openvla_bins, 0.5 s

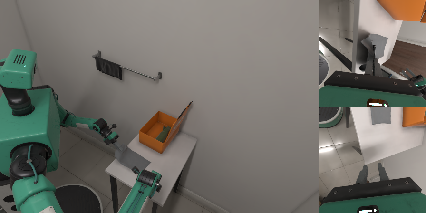R -26 407 949, 11 50 86, 47 -79 40, 31. L -259 283 1237, 62 78 12, 62 -39 -68, 3. Base. Camera 1063, 10 -79 -61

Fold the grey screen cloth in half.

128 128 128 128 128 128 72 154 119 103 158 98 172 9 128 128 128
